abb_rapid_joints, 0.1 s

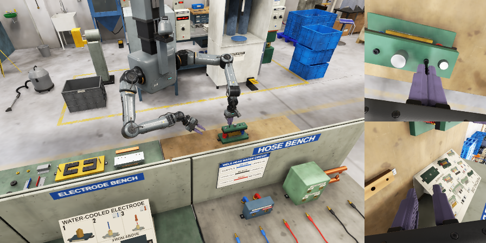R joints 41 34 -89 117 11 -52 120, 445 42 1048, 67 49 -56, 17 63 76, 27. L joints 89 43 -113 89 -66 -1 -72, 509 296 1013, 0 1 -100, -47 -88 -1, 4. Torso joints 590. Base. Camera 1206 -856 2072, -58 53 -62, 69 72 -3
T_ROB_R: MoveAbsJ [41.1,34.4,-88.5,116.6,10.8,-51.9,120.0], vmax, fine, tool0;
T_ROB_R: g_MoveTo 26.5;
T_ROB_L: MoveAbsJ [88.8,43.3,-113.0,88.6,-66.5,-0.7,-72.4], vmax, fine, tool0;
T_ROB_L: g_MoveTo 4.3;
Set_torso [589.7];
Set_base [0.0,0.0,0.0];

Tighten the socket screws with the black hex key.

T_ROB_R: MoveAbsJ [41.2,34.5,-88.5,116.7,10.7,-52.0,120.1], vmax, fine, tool0;
T_ROB_L: MoveAbsJ [89.4,42.9,-114.3,88.7,-65.6,-0.8,-80.4], vmax, fine, tool0;
T_ROB_L: g_MoveTo 0.2;
Set_base [0.0,-0.1,0.0];
